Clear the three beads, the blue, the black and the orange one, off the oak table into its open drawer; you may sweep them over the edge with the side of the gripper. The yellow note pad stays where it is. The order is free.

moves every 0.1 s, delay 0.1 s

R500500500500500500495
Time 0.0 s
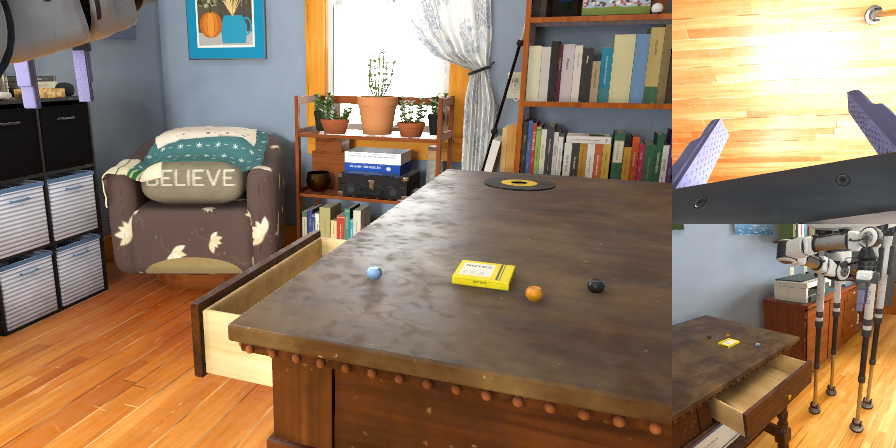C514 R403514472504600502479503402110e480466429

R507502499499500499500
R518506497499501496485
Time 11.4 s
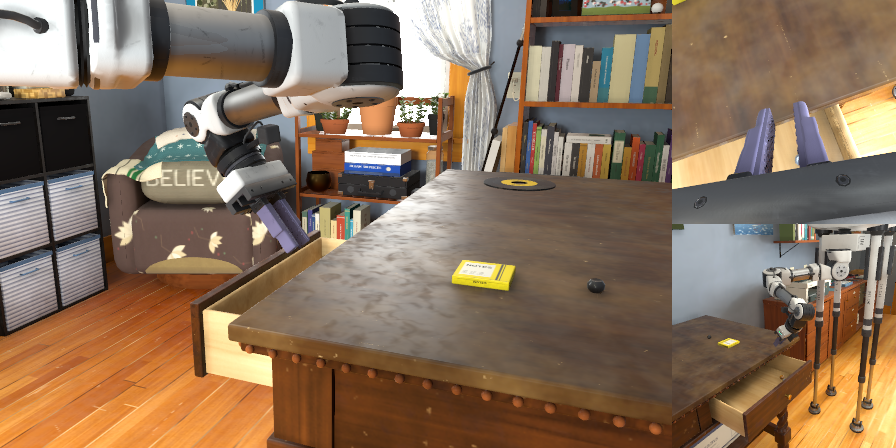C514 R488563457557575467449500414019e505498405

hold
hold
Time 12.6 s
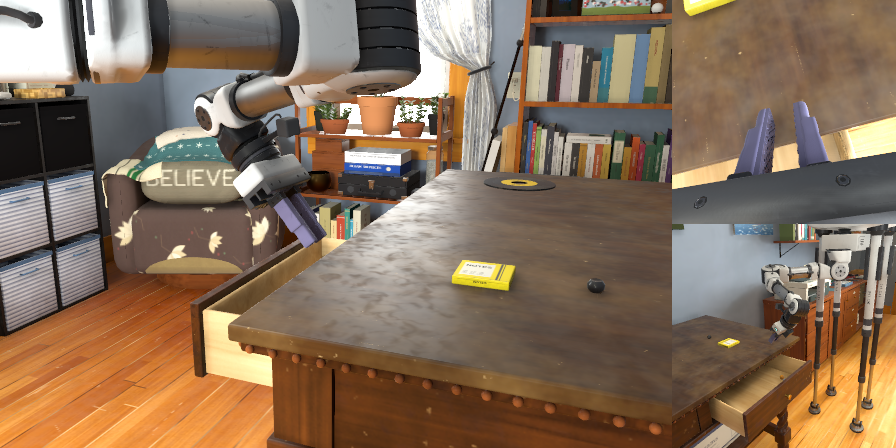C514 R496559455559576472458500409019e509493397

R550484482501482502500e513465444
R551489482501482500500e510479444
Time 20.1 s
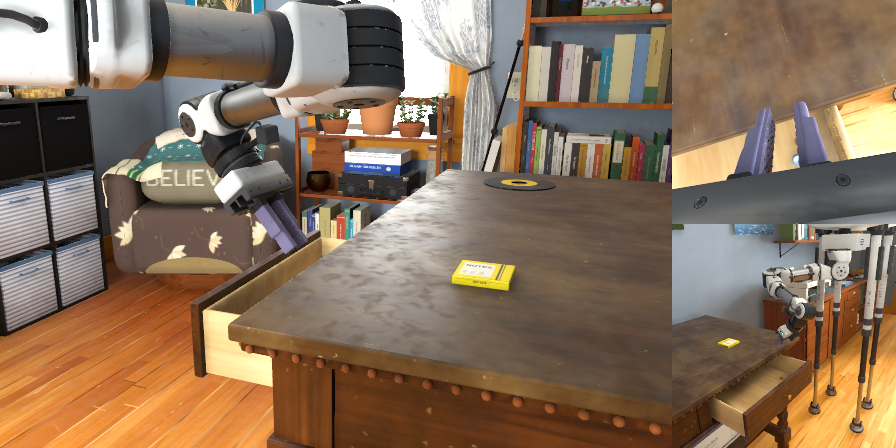C514 R487563457558575468452500412019e506498405

hold
hold
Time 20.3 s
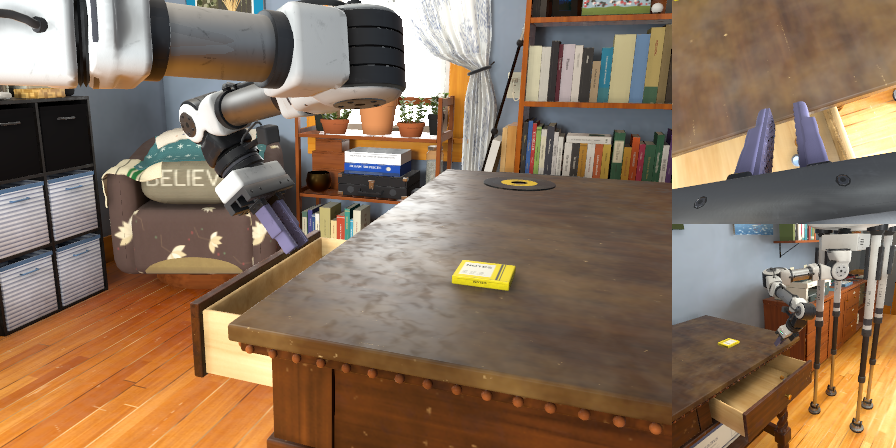C514 R488563456558575468452500412019e506498404

hold
R494491502501500500517e498484505
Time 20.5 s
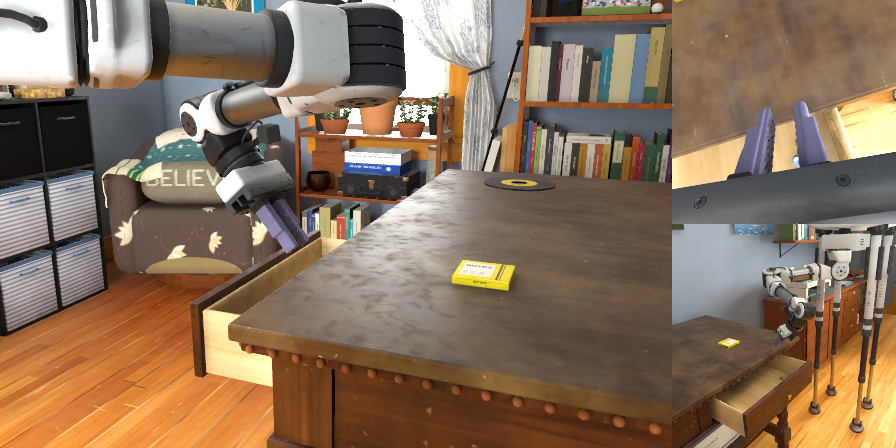C514 R488562456558575468452500412019e506498404

R487481505501500501540
R480470508501500502540
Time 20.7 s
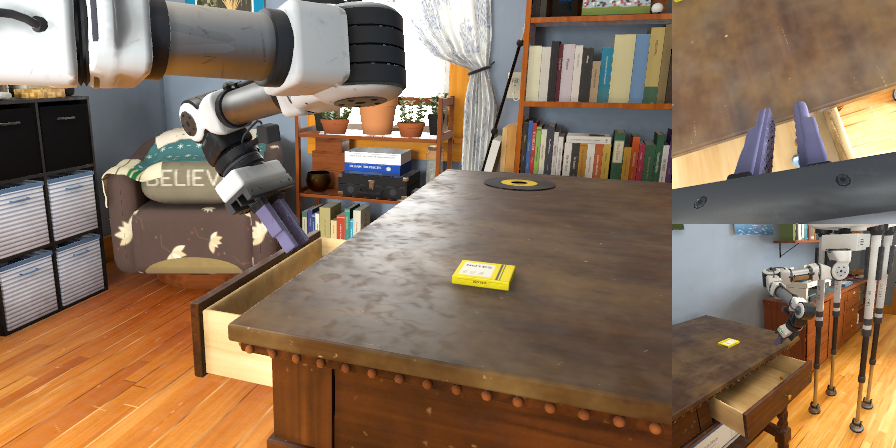C514 R487562457558575469452500412019e506496405

R477465509501500503540e484442518
R476461510501500502540e477422519
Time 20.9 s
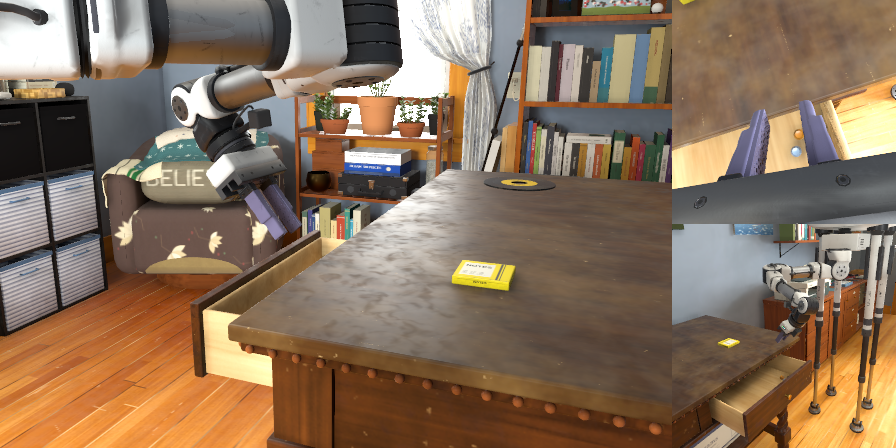C514 R483556458557576469452500412036e504492407

R475460510501500502540e474430515
R478467508501500503540e481460509
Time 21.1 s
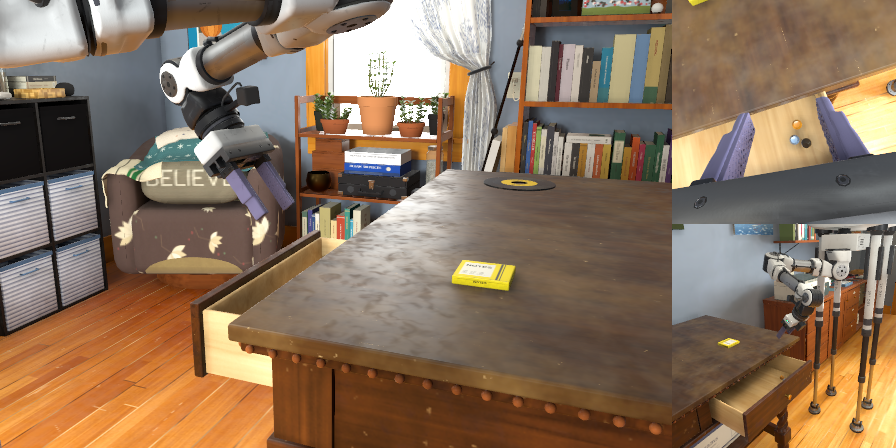C514 R479548460556577470453501412065e500475411

R484475507501500502531e489478504
R491486504
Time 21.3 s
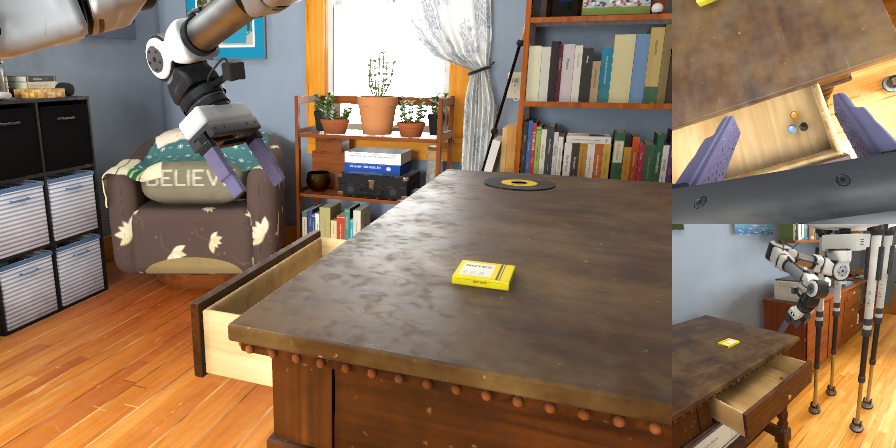C514 R474541462555578471453500412094e496466413

R496495501
hold
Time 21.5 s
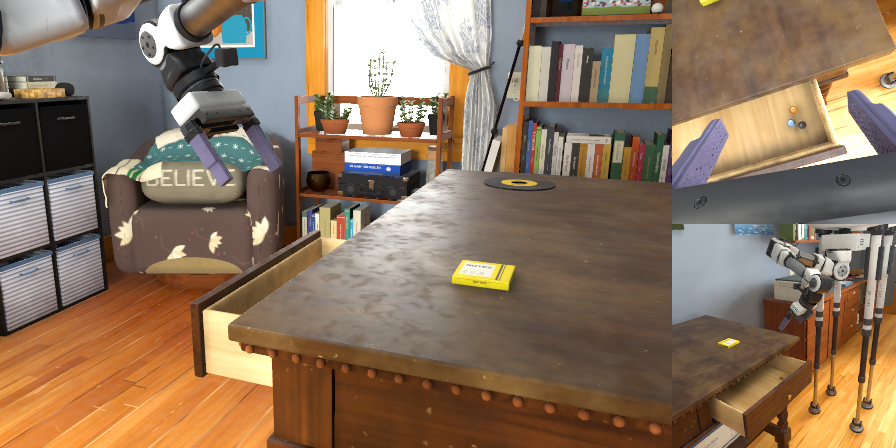C514 R472537463554579471453501412110e494464414

hold
hold
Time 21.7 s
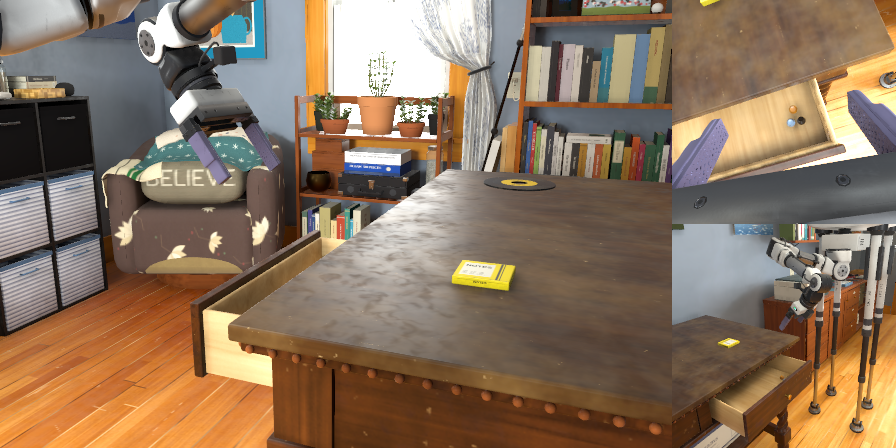C514 R472537463554579471453500412110e494464414

R500500500
hold
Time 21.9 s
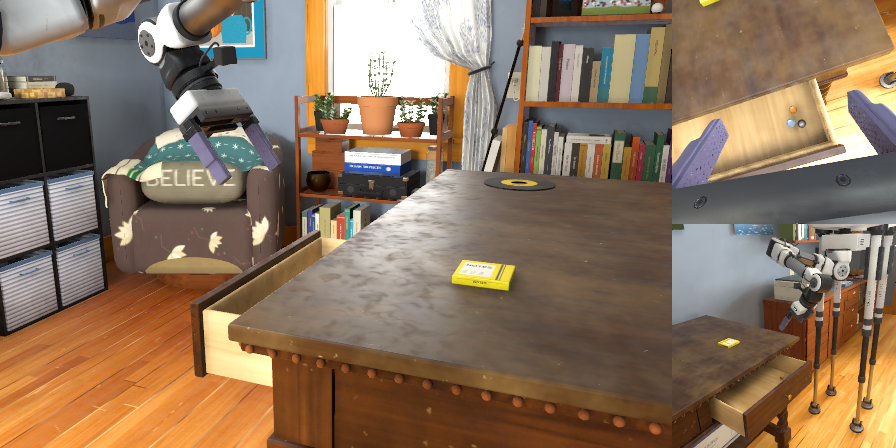C514 R472537463554579471453500412110e494464414

hold
hold
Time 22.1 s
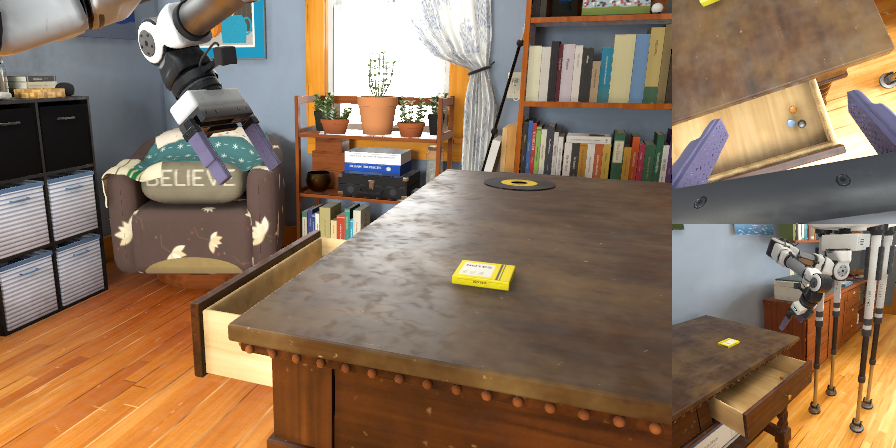C514 R472537463554579471453500412110e494464414

hold
hold
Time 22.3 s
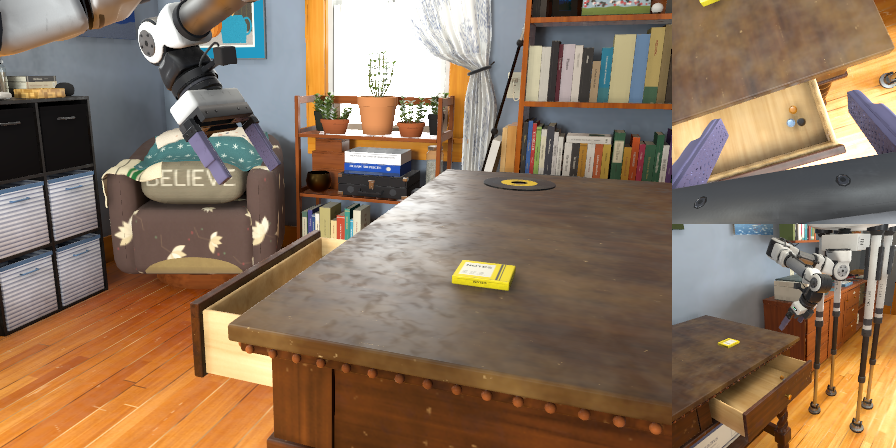C514 R472537463554579471453500412110e494464414

hold
hold
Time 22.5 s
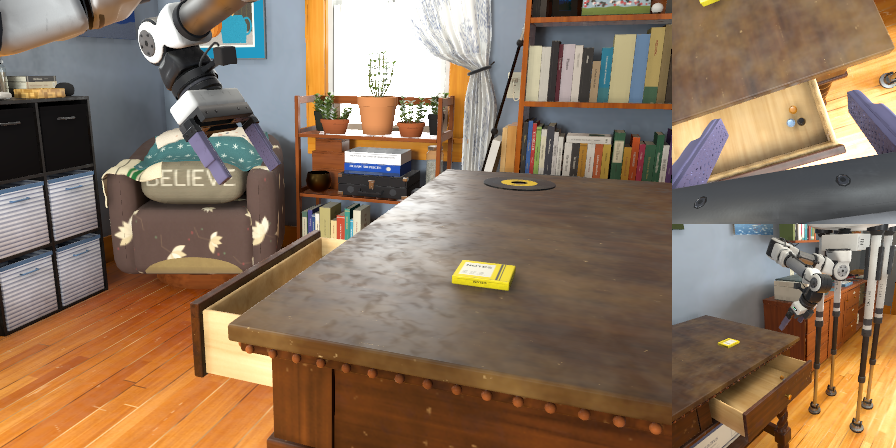C514 R472537463554579471453500412110e494464414

hold
hold
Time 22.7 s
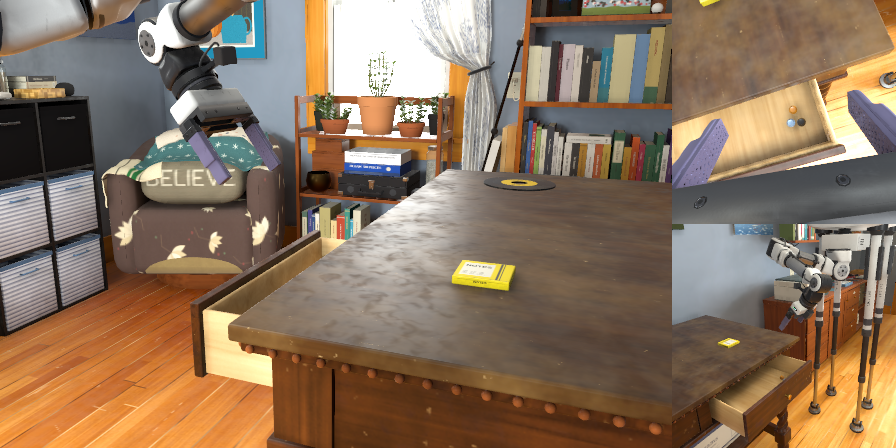C514 R472537463554579471453500412110e494464414

hold
hold
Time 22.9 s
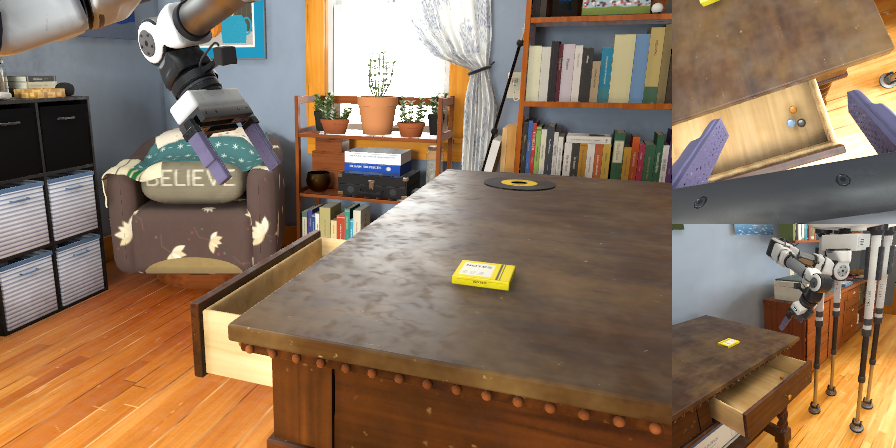C514 R472537463554579471453500412110e494464414

hold
hold
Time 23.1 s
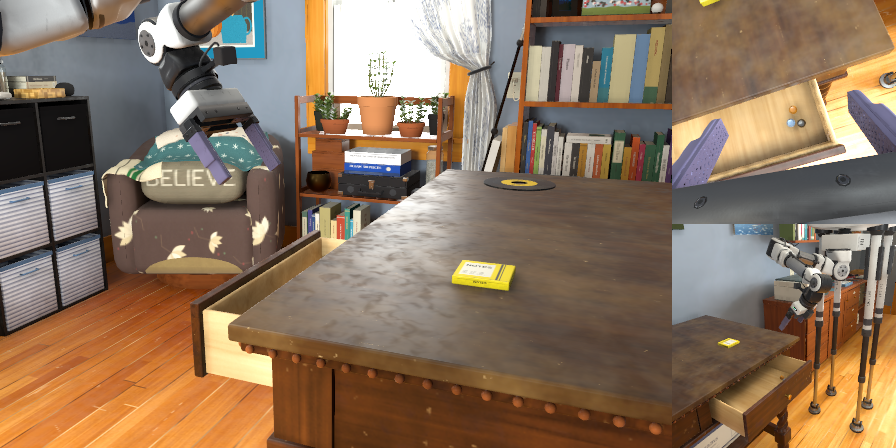C514 R472537463554579471453500412110e494464414

hold
hold
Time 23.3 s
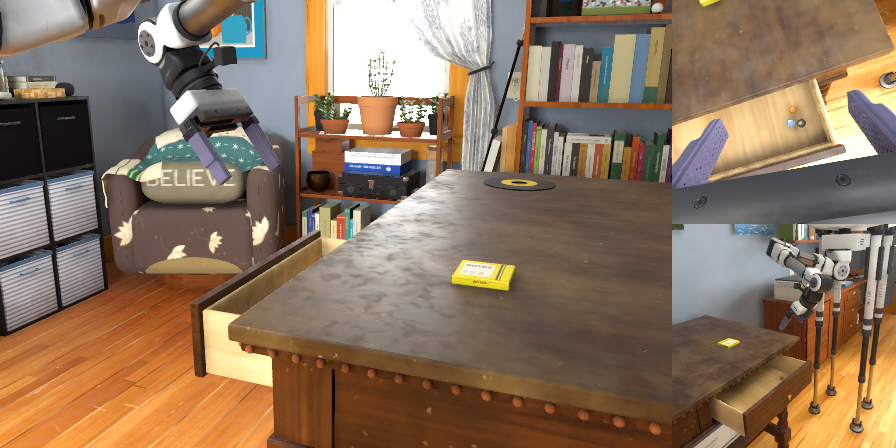C514 R472537463554579471453500412110e494464414

done
